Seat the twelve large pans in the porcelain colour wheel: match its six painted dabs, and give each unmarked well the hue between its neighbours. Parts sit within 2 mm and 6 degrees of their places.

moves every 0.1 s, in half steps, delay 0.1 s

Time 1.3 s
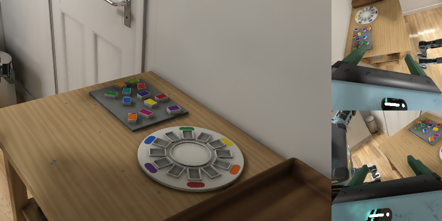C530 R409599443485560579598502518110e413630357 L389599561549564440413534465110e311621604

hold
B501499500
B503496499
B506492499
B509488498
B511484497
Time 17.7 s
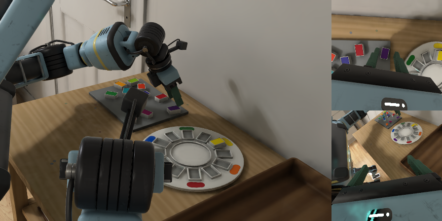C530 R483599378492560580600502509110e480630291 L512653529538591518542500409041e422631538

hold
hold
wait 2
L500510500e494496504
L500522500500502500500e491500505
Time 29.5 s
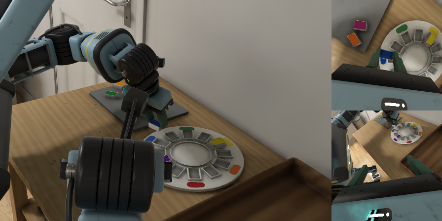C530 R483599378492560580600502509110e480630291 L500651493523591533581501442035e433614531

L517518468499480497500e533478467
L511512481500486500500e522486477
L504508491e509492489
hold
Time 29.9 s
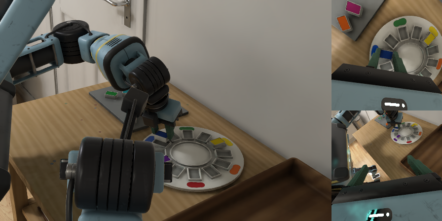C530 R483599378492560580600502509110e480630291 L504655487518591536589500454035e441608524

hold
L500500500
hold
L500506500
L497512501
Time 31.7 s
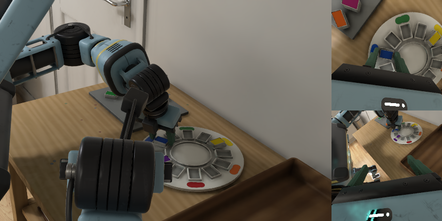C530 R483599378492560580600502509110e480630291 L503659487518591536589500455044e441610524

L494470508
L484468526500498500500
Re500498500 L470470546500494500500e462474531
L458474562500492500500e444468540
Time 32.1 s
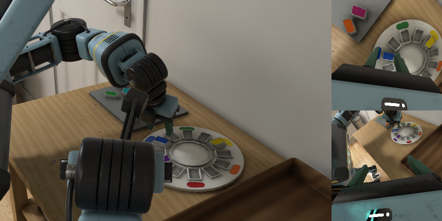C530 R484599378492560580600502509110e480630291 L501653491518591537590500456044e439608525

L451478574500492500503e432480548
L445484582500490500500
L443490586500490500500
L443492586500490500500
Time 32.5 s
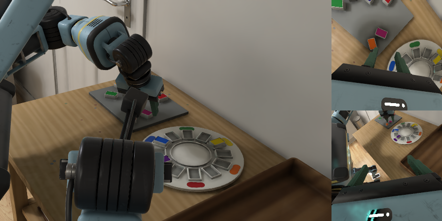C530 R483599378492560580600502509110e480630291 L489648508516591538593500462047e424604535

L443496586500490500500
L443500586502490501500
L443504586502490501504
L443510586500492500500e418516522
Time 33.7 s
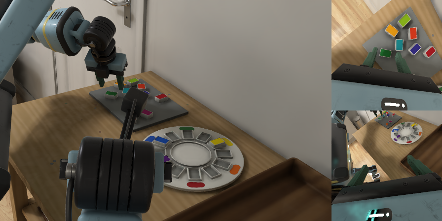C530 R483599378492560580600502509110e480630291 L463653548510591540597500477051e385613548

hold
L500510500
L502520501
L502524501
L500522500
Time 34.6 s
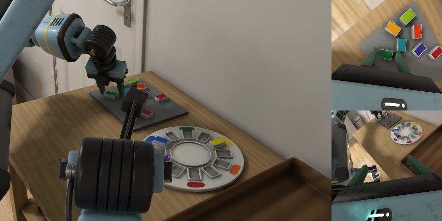C530 R483599378492560580600502509110e480630291 L463659548510591540597500477051e384615549

L501500498500500500480
hold
L500500500
hold
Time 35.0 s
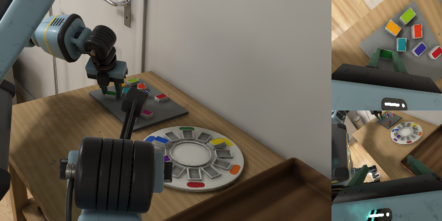C530 R483599378492560580600502509110e480630291 L463659548510591540597500477035e385615549

hold
L500500500500500500495
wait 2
L500484500
L501470498500502500500
L511470490500508500500
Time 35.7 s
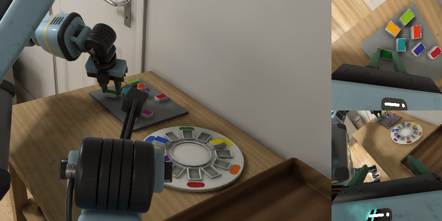C530 R483599378492560580600502509110e480630291 L463657548510591540597500477035e385614549

L524474482500516500500
L537478471500524500500
L546480462500530500500
L553484456500532500500
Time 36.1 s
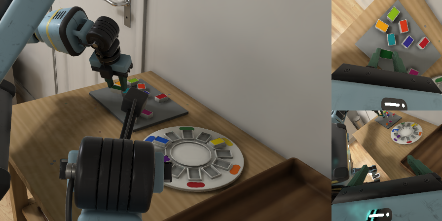C530 R483599378492560580600502509110e480630291 L469651543515591538593500463035e388613548

L557488453500534500500e541482492
L557490451500536500500
L557492451501536498500
L557496451501534498500
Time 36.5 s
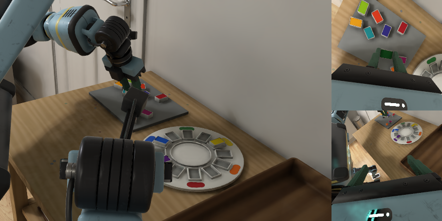C530 R483599378492560580600502509110e480630291 L482648532525591533580500440035e398609547

L557498451500534500500
L557500451500536500500
L556502449498536499500e542492484
L556502451499534497500e541490483
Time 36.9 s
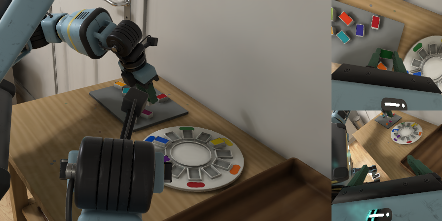C530 R483599378492560580600502509110e480630291 L495648521533591525561500421035e408608544

L557502451501534498500
L556508451500536500500
L556510451500536500500
L555510452501534498500
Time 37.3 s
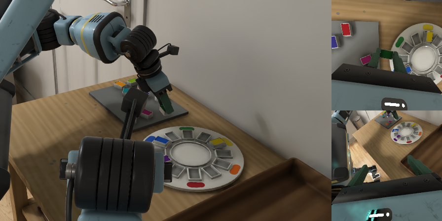C530 R483599378492560580600502509110e480630291 L509650509539591514534500406035e420607538

L555512452501534498500
L549514456500532500500
L541516464500526500500
L530514474498520499500
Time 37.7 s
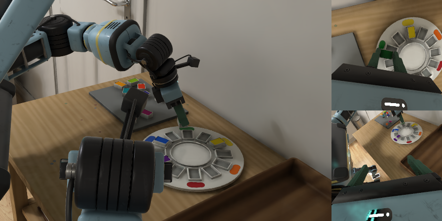C530 R484599378492560580600502509110e480630291 L518653500541591506513500401035e427609534

L516514483498514499500
L508506493
hold
L500500500
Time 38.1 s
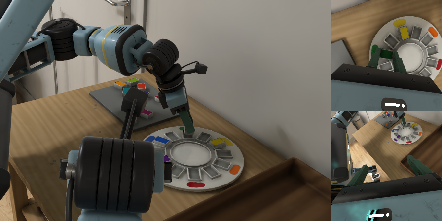C530 R483599378492560580600502509110e480630291 L522655497542591502505499400035e431610532

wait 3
L498506499502500501500
L497512501
L497514501
L499514502e500498500
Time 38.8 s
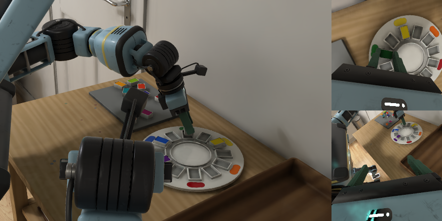C530 R483599378492560580600502509110e480630291 L522656497541591502505500400035e431611532

L500512500
L501508498
hold
L500502500
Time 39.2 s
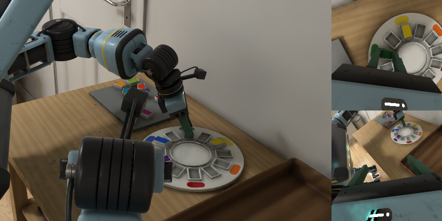C530 R483599378492560580600502509110e480630291 L521659497541591502505500400035e431611532

hold
hold
L500500500500500500510
L500500500500500500509
hold
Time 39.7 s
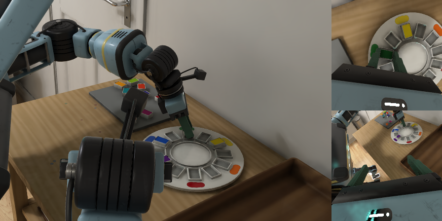C530 R483599378492560580600502509110e480630291 L521659497541591502505500400042e431611532

hold
L500492500
L500480500
L498470505500506500500
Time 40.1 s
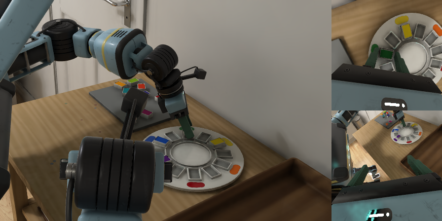C530 R483599378492560580600502509110e480630291 L521658497541591502505500400044e431611532

L493470516500514500500
L487472534501520498500
L482474549501528498500
L477476560498532499503
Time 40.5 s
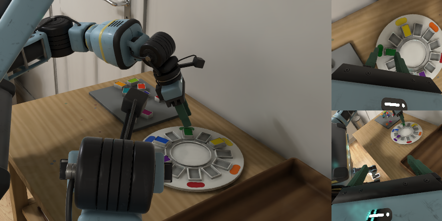C530 R483599378492560580600502509110e480630291 L519651502542591498493501400044e427609535

L475482565498534499500
L473488569500536500500
L473492569501536498500
L473498569501536498500
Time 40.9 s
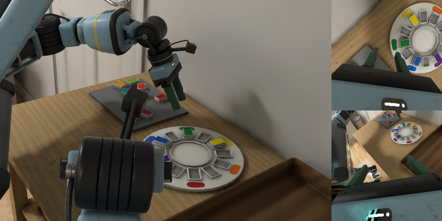C530 R483599378492560580600502509110e480630291 L514647517540590486467500406047e418611540

L472502571500536500500
L472504571500536500504
L472510571500536500500
L475514565501534498500e492502503
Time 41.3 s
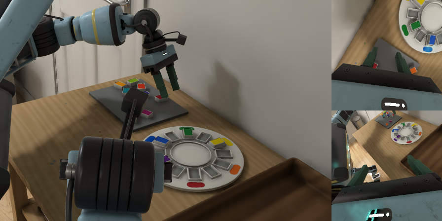C530 R483599378492560580600502509110e480630291 L507648533535590475442500418051e413614543

L479516556501530498500
L483516543500524500500
L488518527500518500500
L495514515500512500500
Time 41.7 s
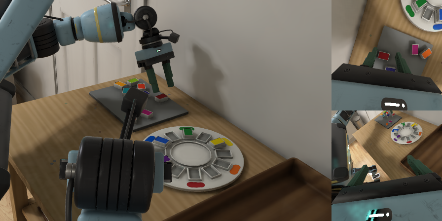C530 R483599378492560580600502509110e480630291 L503652544530590468427500432051e413615543

L498506505
hold
hold
hold
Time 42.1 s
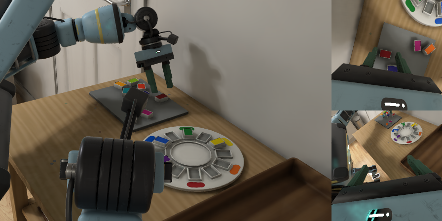C530 R483599378492560580600502509110e480630291 L502653545529590466424500435051e413615542

L499510502
L499520502
L500526500
L500524500
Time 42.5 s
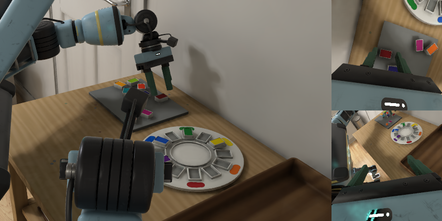C530 R483599378492560580600502509110e480630291 L502656545529590466424500435051e413617543

L500516500
L500508500
hold
hold
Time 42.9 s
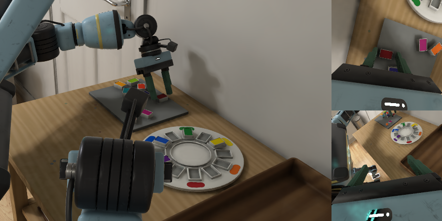C530 R483599378492560580600502509110e480630291 L502659545529590466424500435051e413618543

L500500500500500500480
hold
hold
hold
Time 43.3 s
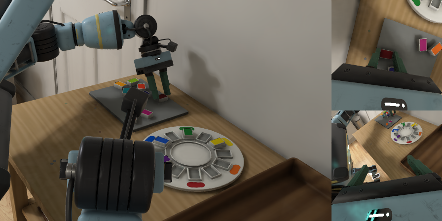C530 R483599378492560580600502509110e480630291 L502659545529590466424500435035e413618543

hold
L500500500500500500495
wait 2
L500486500
L502470496
L506466478500494500500
L510472458500488500500
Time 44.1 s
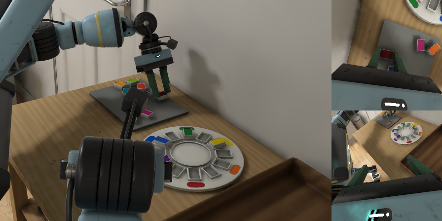C530 R483599378492560580600502509110e480630291 L502656545529590466424500435035e413617543

L516478437500482500500
L521478421500476500500
L522482409500474500500
L523488403498472499500e506484496
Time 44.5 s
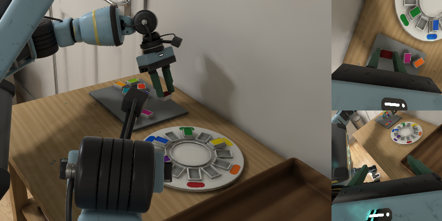C530 R483599378492560580600502509110e480630291 L506650532533590471434500425035e412615543

L524492403498472499500
L524494403498472499500
L523498401498472499500
L523500401499472502500
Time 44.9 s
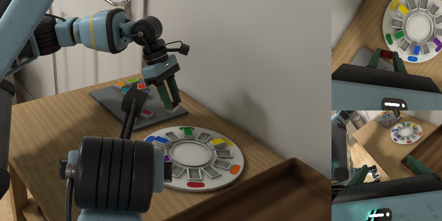C530 R483599378492560580600502509110e480630291 L511648511539590479451500413035e416612541

L524500403499472502500
L524502403500472500500e553482467
L523506403498472499500e556478460
L523508403498472499500
